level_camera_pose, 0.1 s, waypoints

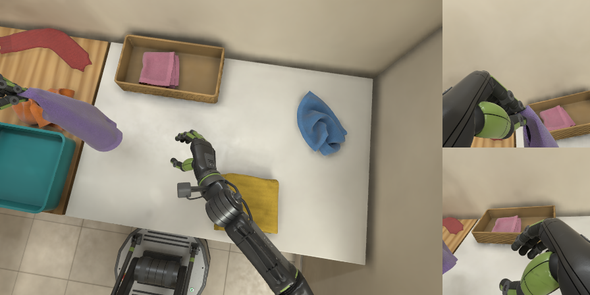R -120 650 118, -72 65 22, 24 -6 97, 46, tips 15 16 124, 21 77 125, 4 77 125, -12 78 121, -27 80 109. L -396 446 192, 40 86 31, 4 32 -95, 0, tips 16 -41 125, 22 -52 126, 4 -47 125, -13 -46 122, -27 -49 109. Base. Camera 897, 0 98 19, 100 0 0
R470663280428565522524494597046t500500500i500500500m500500500r500500500l500500500 L401611298540586531504532405000t500500500i500500500m500500500r500500500l500500500 B500500500

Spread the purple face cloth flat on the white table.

R470663279428565525528494596045m500501500 L402611298539586533509532406000t507453468i495531483m501513493
